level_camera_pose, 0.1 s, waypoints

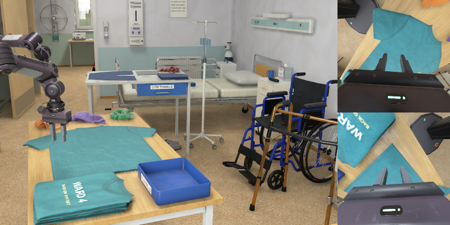R -455 517 1452, 0 100 0, -96 0 28, 36. L -616 422 1887, 14 99 -8, 54 -1 84, 37. Base. Camera 1530, 0 27 96, 100 0 0
R386629613500600500404500528036 L346605722514599492554499584037 B500500500

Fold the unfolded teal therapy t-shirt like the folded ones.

R386634612500600500401500517036 L341615722511599492563500577037
